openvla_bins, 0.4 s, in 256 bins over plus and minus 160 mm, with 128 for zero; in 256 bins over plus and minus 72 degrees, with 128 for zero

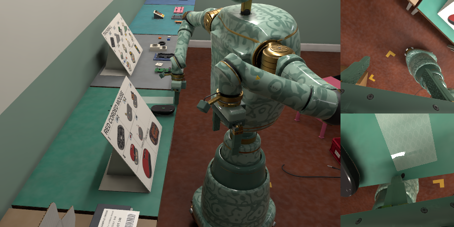R 33 -60 1760, -3 93 37, 15 -36 92, 0. L 156 70 966, 0 84 54, -31 -51 80, 110. Base. Camera 903, -1 -85 -53

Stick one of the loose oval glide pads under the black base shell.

129 124 134 128 124 126 0 128 128 128 128 128 128 255 128 128 128
